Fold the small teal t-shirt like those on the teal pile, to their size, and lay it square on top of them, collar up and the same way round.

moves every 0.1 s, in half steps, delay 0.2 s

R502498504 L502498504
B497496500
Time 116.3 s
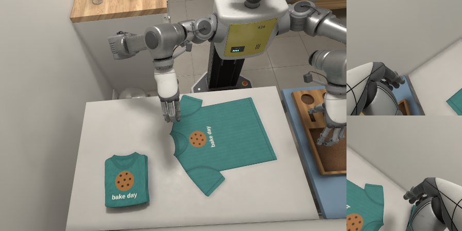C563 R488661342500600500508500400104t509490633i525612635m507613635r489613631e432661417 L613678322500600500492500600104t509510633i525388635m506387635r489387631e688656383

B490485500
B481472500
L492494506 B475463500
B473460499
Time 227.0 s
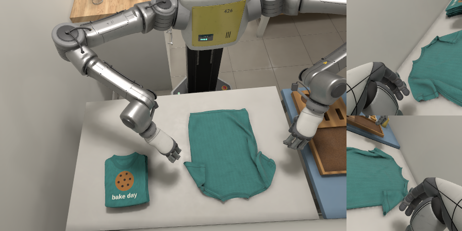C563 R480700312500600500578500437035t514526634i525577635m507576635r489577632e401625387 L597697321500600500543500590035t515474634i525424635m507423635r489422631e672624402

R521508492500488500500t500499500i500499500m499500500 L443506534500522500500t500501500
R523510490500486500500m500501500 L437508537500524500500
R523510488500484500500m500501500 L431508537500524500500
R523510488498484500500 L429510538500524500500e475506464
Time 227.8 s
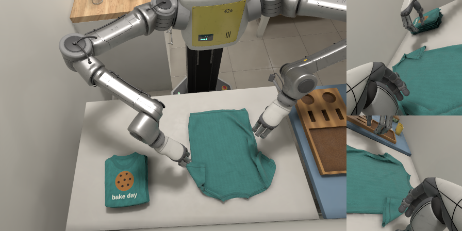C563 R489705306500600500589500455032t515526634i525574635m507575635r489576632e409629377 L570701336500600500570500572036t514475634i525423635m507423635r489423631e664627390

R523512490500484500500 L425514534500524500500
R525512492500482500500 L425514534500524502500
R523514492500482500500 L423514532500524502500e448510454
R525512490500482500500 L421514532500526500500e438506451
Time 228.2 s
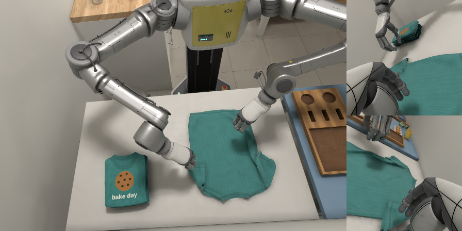C563 R494708303500600500594500467032t515526634i525574635m507575635r489576632e414633372 L553704343501600500582500558036t514475634i525423635m507423635r489423631e655631381

R525514492500482500500 L417516533502526500500e432512450
R525514492498480500500 L411518533502526500500e426516450
R525514490498480500500 L407518533500528500500e416512451
R527514490500480500500 L405520532500528500500
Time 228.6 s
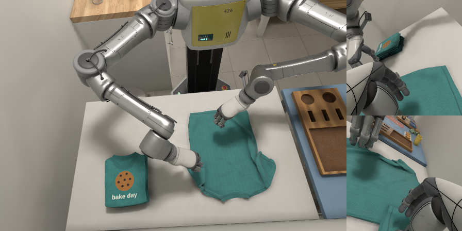C563 R499712301500600500598500481032t515526634i525574635m507575635r489576632e420638366 L535708350501600501591499541036t514475634i525423635m507423635r489423631e640633370

R525516494500480500500 L409522531500526498500
R525516494500480500500 L418522527500524498500
R523516494500482500500 L426524522500520498500
R518518495500486500500 L443526515500516498500
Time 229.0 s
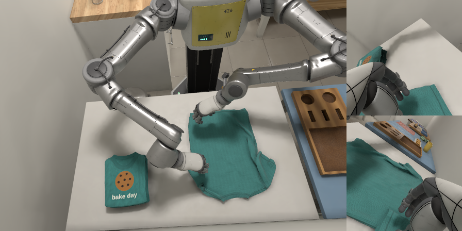C563 R504716299500600500600500496032t515526634i525574635m507575635r489576632e427644361 L514713356503600501598497521036t514475634i525423635m507423635r489423631e620635361

R514520497500490500500 L457524511500512498500
R512516499498494502500 L471522506
R510512499498496502500 L482520505500504500500
R508510501e517506491 L490514503
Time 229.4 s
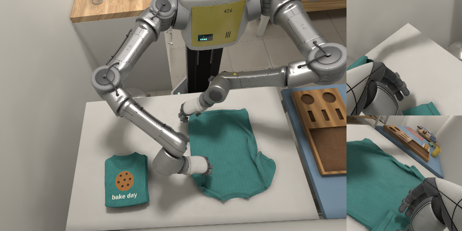C563 R508720297501600501600499506032t515526634i525574635m507575635r489576632e431648359 L503718358505600501599495510036t514475634i525423635m507423635r489423631e609636358

R504506502 L496508502498502500500
L500504502
L500500502500500500500
R502498502
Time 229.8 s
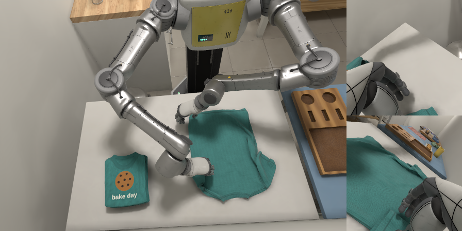C563 R509722297500600500600500508032t515526634i525574635m507575635r489576632e433648358 L500722359506600500600494508036t514475634i525423635m507423635r489423631e605639357

hold
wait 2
L504498504
hold
R504496502 L504498502
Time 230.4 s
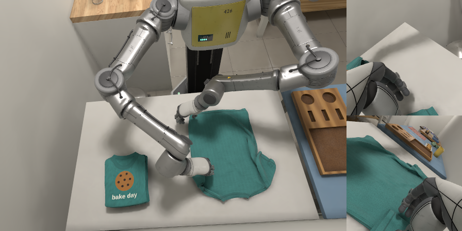C563 R509722297500600500600500508032t515526634i525574635m507575635r489576632e433648358 L500722359506600501600494508036t514475634i525423635m507423635r489423631e605639357

hold
R502498502
hold
R502504502 L502504502
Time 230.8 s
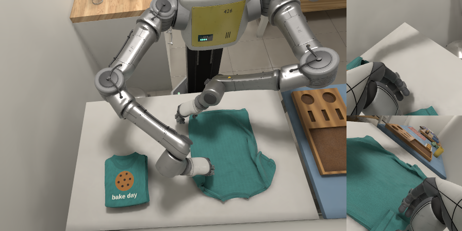C563 R509722297500600500600500508032t515526634i525574635m507575635r489576632e433648358 L500722359506600501600494508036t514475634i525423635m507423635r489423631e605639357

R502512502500498498500 L504512502e496506500
R500518502 L504520502500500498500
R500520502 L504522504
R502520504500500498500 L504520504
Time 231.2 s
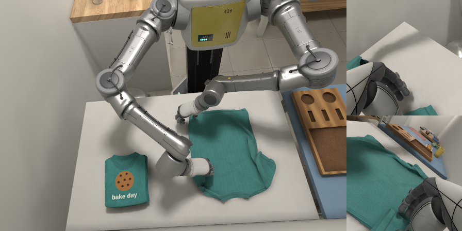C563 R509725297501600500600499508032t515526634i525574635m507575635r489576632e433651358 L501725359507600501599493508036t514475634i525423635m507423635r489423631e605640357

R502520504 L506520502
R502514502 L504516502
hold
hold
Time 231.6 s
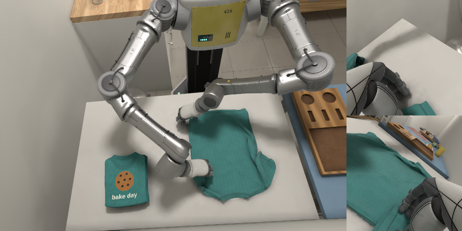C563 R509729297502600501600498508032t515526634i525574635m507575635r489576632e433654358 L501730359507600501599493508036t514475634i525423635m507423635r489423631e605644357

hold
R500500502
L502500502
R502500502 L502502502
hold
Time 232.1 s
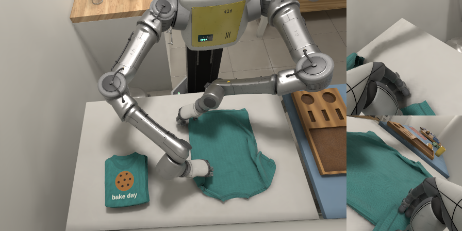C563 R509730297502600500600498508032t515526634i525574635m507575635r489576632e433654358 L501730359507600501599493508036t514475634i525423635m507423635r489423631e605645357

R502500504
R502500504
R502500502 L502500502
R502500502
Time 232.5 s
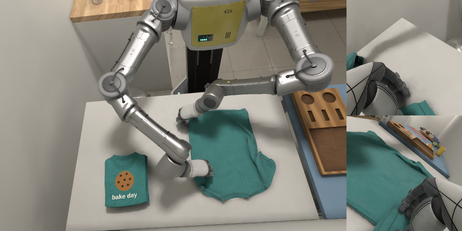C563 R509730297502600500600498508032t515526634i525574635m507575635r489576632e433654358 L501730359507600501599493508036t514475634i525423635m507423635r489423631e605645357

R502500502 L502500502
R502500502 L502500502
R502500502
R502502502 L502500502
Rr500497500 Lt500498500i500502500m500502500r500502500
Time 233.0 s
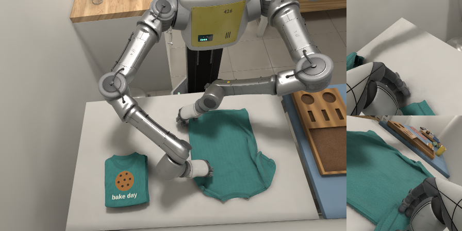C563 R509731297502600500600498508032t515526634i525574635m507575635r489576632e434654358 L501731359507600501599493508036t514475634i525423635m507423635r489423631e605646357

Rt501512498i499494499m500497500r500494500 L502500502t500496500m500501500r500505500
Rt502524493i499487497m500494498 Lt501483496i499509498m500505498
Rt503532488i498482494m500491497 L502500502t500500501i500501500m500501500r499500500
Rt501519493i499489496r500497500 L502500502t500494499i500503500m500503500r500501500
Rt499503500i500497500m500497500r500497500 L502502504t499507502i501497501m500499501r500498500
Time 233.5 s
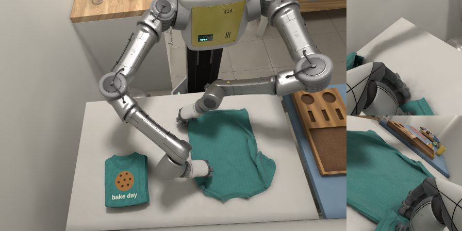C563 R509731297502600500600498508008t518543630i524565633m507570634r489570631e434655358 L501731359507600501599493508022t516466632i524429634m507427634r489427631e605646357

R502500504t498497502i500499500m500500501r500497500 L502504504t499505501r500499500
Rt498495503i500500501m500500502r500497500 L502504502
Rt498494503r500496500 Lt499504501
R500502502t498494502i501502501 Lt500503500i500497501m500498501
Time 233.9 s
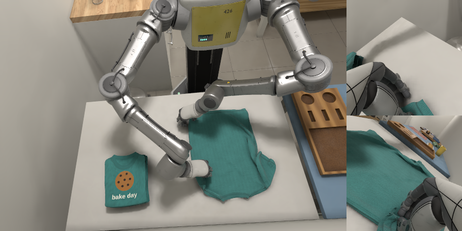C563 R509731297502600500600498508003t518545630i524563633m507566633r489566632e434655358 L501731359507600501599493508028t515472634i525428635m507427635r489425631e605647357

Rt499495502i501502501r500497500
R502502502 Li500496501
Rt499496501m500501501r500499500 Lt500499500i500498501m500499501r500503500
Rt499494501i500504501m500503501r500504500 Lt501491499i500502500m500501500r500506500
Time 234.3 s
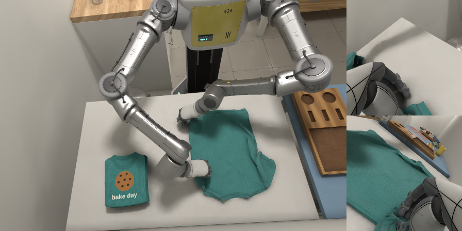C563 R509731297502600500600498508008t517541633i524563634m507566634r489562632e434655358 L501731359506600501599493508031t515474634i525428635m506427635r489425631e605647357

Rt498492501i500506501m500504501r500507500 Lt502480495i499508498m500505499
Rt498492502i501506502m500505501r500508500 L502502502t503471490i499515495m500508497r500504500
Rt499492501i501506501 Lt499506502i500498501m500500501r500497500
Rt499492501i501506501m500504501 L502500502t497518505i501492503m500496502
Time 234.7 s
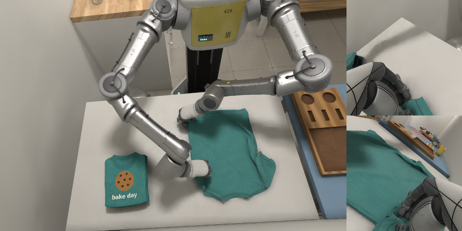C563 R509731297502600500600498508014t516537633i524566634m507568634r489569632e434655358 L501732359507600501599493508005t518455630i524436633m506432634r489431631e605647357

Rt499499501i500502501m500501501r500497500 L502502502t497514504i501493502m500497501r500501500
R500502502t500508499i500496500m500499500r500493500 Lt499505501i501497501m500499501r500502500
Rt502519495i499490498m500495499 Li501498501m500500501
Rt503526490i498486495m500493498 Li501498502
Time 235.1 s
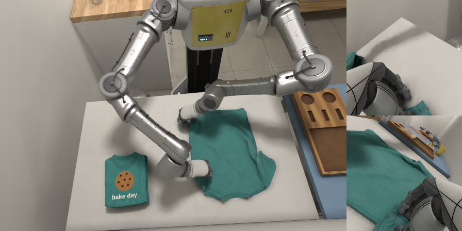C563 R509731297502600500600498508016t516536634i525567635m506569635r489567632e434655358 L501732359507600501599493508021t515468634i525432634m506430635r489430631e605647357

R502502502t502523490i498486495m500492498r500498500 Lt500497500i500499501m500502500r500502500
Rt501515493i499489496m500495498r500498500 L504504502t500496499i500499500m500501500r500504500
Rt500512495i499491497m500496499r500498500 L504504502t501484496i499506498m500504499r500505500
Rt500507498i499493498m500497500r500498500 L504502502t503474491i498513496m500507498r500504500
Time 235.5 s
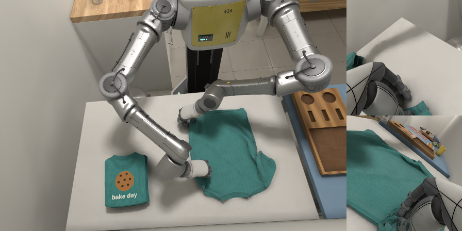C563 R509731297502600500600498508000t518547631i524563634m507564634r489563632e434655358 L501731359506600501599494508018t516467634i525433635m506432635r489432631e605647357

Rt499503500i499495499m500499500r500498500 Lt503473489i498515495m500508497
Rt499500500i500497499 L502500502t500489496i499507498m500504499r500503500
Rt499499501i500498500m500499500r500498500 L502502502t498499500i500504499m500501500r500503500
Rt499497501i500499500m500500501 L502504502t498503502i500503500m500499501r500503500
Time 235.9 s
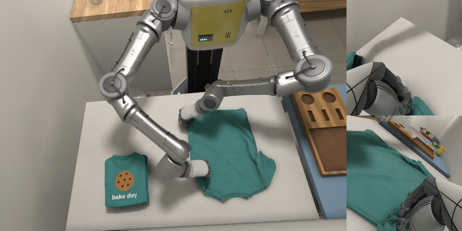C563 R509731297502600500600498508000t518546632i524562634m507563634r489561632e434655358 L501732359507600501599493508000t519448628i524439633m506439633r489437631e605647357

Rt499496502 Lt498505502i500501500r500502500
L502504502t498506502m500499501r500502500
Rt499497501i500501500 Lt498504502i500500501
Rt499496501i500501501r500502500 Lt499502501
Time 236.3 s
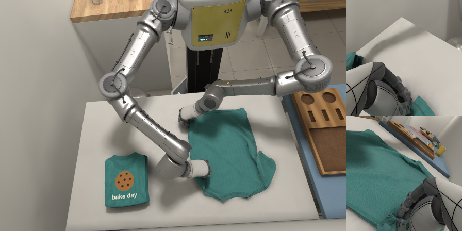C563 R509731297502600500600498508002t518544633i524561634m507563635r489559632e434655358 L501732359506600501599493508000t518454631i524440633m506438634r489440632e605647357

Ri501499501m500498501 Lt500491497i500504499m500502500
Rt500505499i500498500m500499500r500499500 Lt502479491i499511496m500507498r500501500
Rt501516494i499492497m499496498 L504504502t502479490i499512495m500507497
Rt502521491i498490495m499494497r500497500 L504502502t501484492i498511495m500504498r500502500
Rt503530485i497483492m499491496 Lt503474485i497518491m499506497
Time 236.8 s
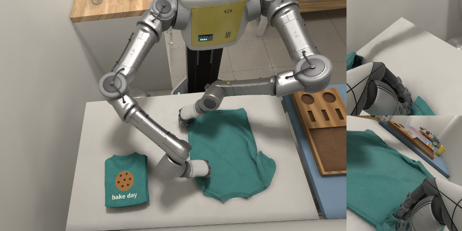C563 R509731297502600500600498508001t518544633i525560635m507562635r489560632e434655358 L501732359506600501599494508000t519450631i524441634m506442633r489441631e605647357

R500500502t505536479i497478490m500489495 Lt503470482i496520490m499507497
Rt505536478i497478489 Lt503470482i495521490r500501500
R502502502t505535478i499476488m500490495 Lt503472483m500505498r500502500
Rt504535478i500475488 Lt503472482m500504498
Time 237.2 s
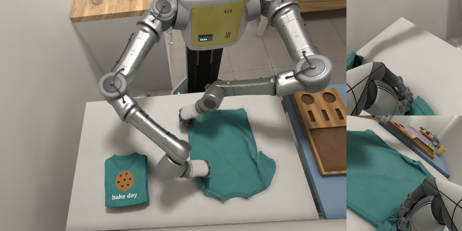C563 R509731297502600500600498508000t518549632i521562635m506559634r489558632e434655358 L501732359507600501599493508000t520446629i528442634m506447631r489443631e605647357

Rt504531481 Lt503472483i493522490m500504499r500502500
Rt504531481r500499500 Lt503472483
Rt504531481m499489495 Lt503472482i493523489m500503499
Rt504530481 Lt503471481i494524488m500503498r500501500
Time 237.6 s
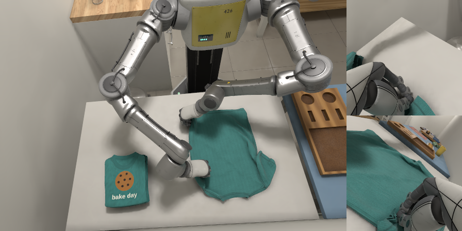C563 R509731297502600500600498508000t519553630i525560634m507560634r489557632e434655358 L501732359507600501599493508000t520445629i527441635m506450630r489445632e605647357

Rt504530481 Lt503471481i494525488
Rt504530481 Lt503471481
Rt504530481i495477489 Lt503471481m500503499
Rt504530481 Lt503470481r500501500
R502500502t504530481 Lt503470481
R502496500500502500500t504530481r500499500 L502504500498498500500t504470481
R500488500500506500500t504530481m500489495 L506500500498498502500t504470480
R498478498500510500500t503529481i495476488 L508494501500500504500t504470481i494526487
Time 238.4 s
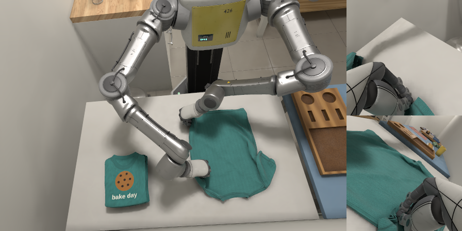C563 R509731297502600500600498508000t520554630i525561635m506559634r489557632e434655358 L501731359506600501599493508000t520446630i525440635m506451630r489447632e605647357

R498468498500514502500t503529481m500489495 L510490503499500508500t504470481
R500460498498516502500t503529481 L510482505497500510500t503470481r500501500
R498456498498518502500t503529481m500489495 L512478505497500510500t503471481m500504498
R498454498500518500500t503529481e492468503 L512480505499500510500t503471481i492527487
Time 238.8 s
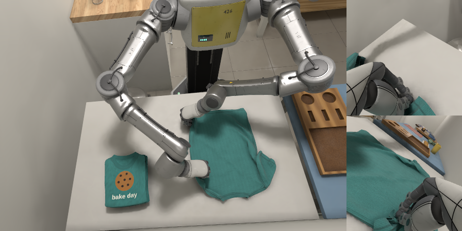C563 R508726296501600500600499500000t520555630i526561635m506558634r489556632e431650359 L503730359502600500600498508000t520444630i527440636m506451630r489447632e611649358

R498466498500514500500t503529481e496476500 L510486503499500508500t503471481
R500484500t503530481i495475488r500499500e502490498 Lt503470481m499503499r500501500
Rt503530481 Lt504470480i492528486
Rt503530481m500489494 Lt504470480
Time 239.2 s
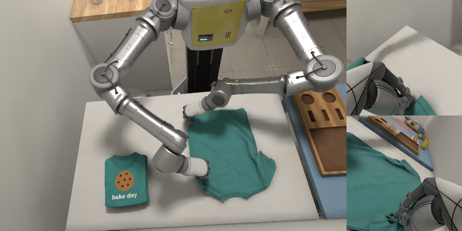C563 R508718295501600500599499489000t520555630i526561635m506558634r489556632e429645360 L504727359496600499600504508000t520444630i527440636m507453630r489448632e615650359

Rt504530480 Lt505475484i493525488m500501499r500496500
Rt504530480i497473487 Lt504483490i494520492m500499501
Rt504530480 Lt502491494i496515495m500497502
Rt504530480 L502498502t501496496i497512496m500496502
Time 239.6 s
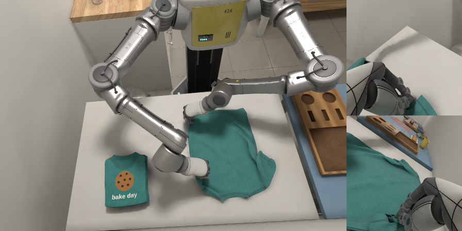C563 R508718295501600500599499488000t520555630i524562636m506558634r489555632e428644360 L504727359496600499600504508000t520444630i527440636m506453630r489447632e615650359

R504494502500502500500t504530480 L502496502t500502498i498506498m500491503r500496500
R506490502500506500500t504530480 L500494502t497517502i500492501m500485504r500491500
R510484501500512502500t504530480 L500492500t495529502i501479502m501474504r500479501
R514480501500516502500t504530480 L498490500500500498500t495528502i501478501m500481502r500485500
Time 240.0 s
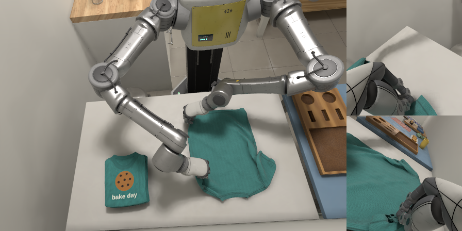C563 R508718295501600500599499487000t520555630i525562636m506558634r489555632e428643360 L504726359496600499600504508000t519449630i526441636m506449632r489443632e615650359

R520472502500520500500t504530480 L498486498t497517501i499488499m500486501r500490499
R524464500500526500500t504530480 L496482498500500498500t499506501r500494499
R526462500500528500500t504530480 L496480498500500498500t500501501i499500499r500496500
R526464500500528500500t504530480 L496480498500500498500
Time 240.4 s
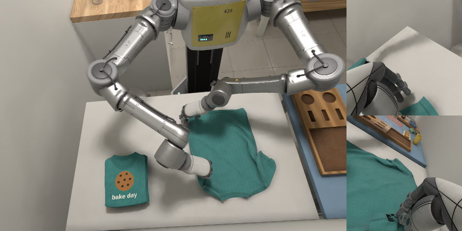C563 R511714294500600500597500476000t520555630i525562636m506558634r489555632e429639360 L504724359497600499600503508038t514478632i527420637m506426635r489426632e614647359

R522468500498524500500t504530480e514464497 L496484498500500498500t500499501i499501500
R516474499498520502500t504530480 L496486500500500498500i499501500
R512480501500516500500t504530480 L498490500500500498500t500499500
R510484503500510500500t504530480 L500494500t500498500i500501499
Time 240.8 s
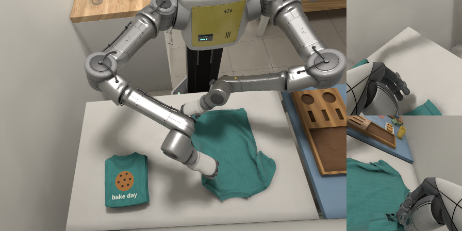C563 R516707294500600500590500457000t520555630i525562636m506558634r489555632e430631360 L503721358499600500600501508041t514479634i526420636m506423636r489422631e612642358

R506492502t504530480 L500496502
R504496502500502500500t504530480
Rt504530480 L502498502
Rt504530480
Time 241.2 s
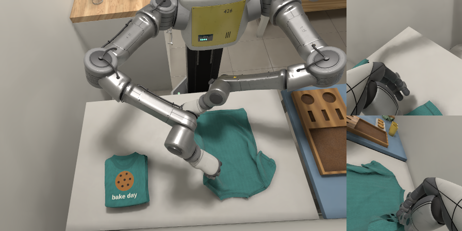C563 R517704293500600500586500450000t520555630i525562636m506558634r489555632e431627360 L502719357500600500600500508038t514477634i525422635m506423636r489422631e611640358

Rt504530480
Rt504530480
Rt504530480
Rt504530480
Rt504530480 L502498502500500498500
Rt504530480 L500500498500500494500
Rt504530480 L498500494501500488500
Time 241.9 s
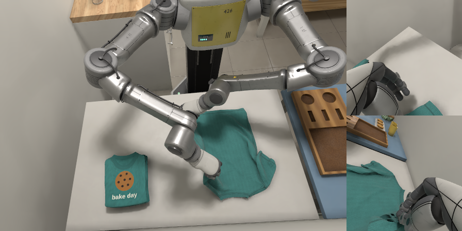C563 R517704293500600500586500449000t520555630i525562636m506558634r489555632e431627361 L502719357500600500600500508038t514476634i525422635m506423636r489422631e610639358

Rt504530480 L495502490501500484500
Rt504530480 L493504485502500478500
Rt504530480 L495508484502500474500
Rt504530480 L495510484502500472500e421456504
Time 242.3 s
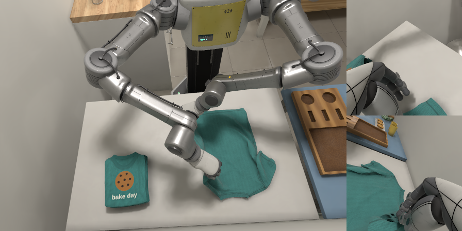C563 R517704293500600500586500449000t520555630i525562636m506558634r489555632e431627361 L502720354512599501599487508038t514476634i525422635m506422636r489422631e601631358

Rt504530480 L497512484500500472500e425474504
Rt504530480 L497514486500502474500e440494503
Rt504530480 L499518490502500478500e448508502
Rt504530480 L503520492501500482500e456510502
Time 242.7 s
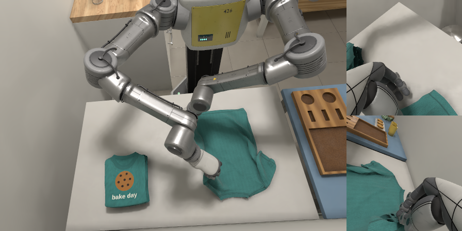C563 R517703293500600500586500449000t520555630i525562636m506558634r489555632e431627360 L501724350533594503594467507038t514476634i525422635m506422636r489422631e586625359

Rt504530480 L506520496499500486500
Rt504530480 L510514501499500490500
Rt504530480 L518506505
Rt504530480 L523502510
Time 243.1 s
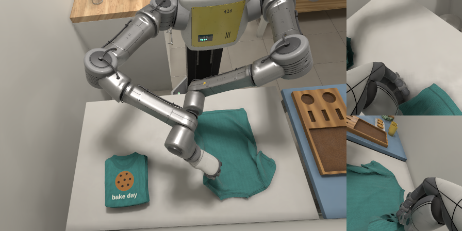C563 R517704293500600500586500449000t520555630i525562636m506558634r489555632e431627360 L503728349543590504590457507038t514476634i525422635m506422636r489422631e579626359

Rt504530480 L523500514
Rt504530480 L519498516
Rt504530480 L513498519
Rt504530480 L508498523
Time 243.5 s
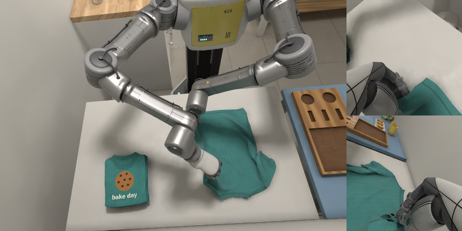C563 R517704293500600500586500449000t520555630i525562636m506558634r489555632e431627361 L507728351543590503590456507038t514476634i525422635m506422636r489422631e582625359

Rt504530480 L506498521
Rt504530480 L505500518
Rt504530480 L501498514
Rt504530480 L501498510
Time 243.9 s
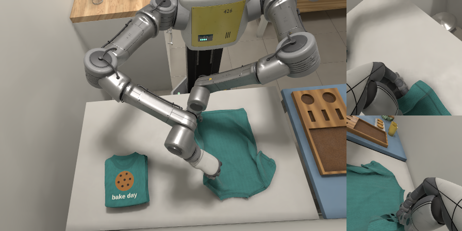C563 R517704293500600500586500449000t520555630i525562636m506558634r489555632e431627361 L508728355543590503590456507038t514476634i525422635m506422636r489422631e583624359

Rt504530480
Rt504530480
Rt504530480
Rt504530480
Rt504530480 Lt500498500i500503500m500504500r500504500
Rt504530480 L500498502t501496500i500505500m500505500r500505500
Rt504530480 Li500505500m500505500r500505500
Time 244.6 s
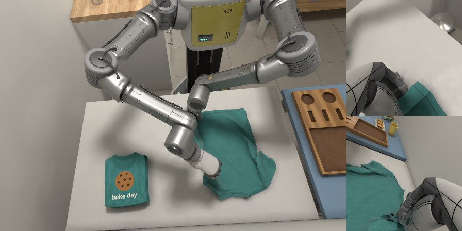C563 R517704293500600500586500449000t520555630i525562636m506558634r489555632e431628360 L508728356544590504590456507038t514476634i525422635m506423636r489422631e583624359

Rt504530480 Lt501496500i500504500
Rt504530480 Lm500502499r500504500
Rt504530480 Lt501488497i499507498m500504498r500506500
Rt504530480 Lt500499500i500502500m500503500r500502500
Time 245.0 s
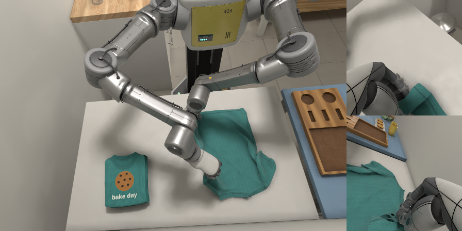C563 R517704293500600500586500449000t520555630i525562636m506558634r489555632e431627360 L508728356544590504590456507028t515472634i525428635m506428636r489427631e583624359

Rt504530480 L500498502t500499501i500503501m500503501r500504500
Rt504530480 Lt500501502i500502501m500503501
Rt504530480 Lt500497501i500504500m500503500
Rt504530480 Lt500494498i500505498m500502499r500502500
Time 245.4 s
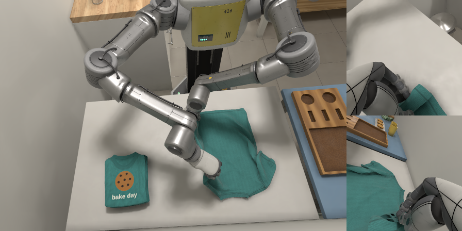C563 R517704293500600500586500449000t520555630i525562636m506558634r489555632e431627360 L508728356544590504590456507020t516468634i525432636m506432635r489433632e583624359

Rt504530480 Lt502478493i499513496m500507498r500505500
Rt504530480 Lt504466484i497520492m500511495r500506500
Rt504530480 Lt504465481i497520491m500512495
Rt504530480 Lt504468481i497521490r500503500
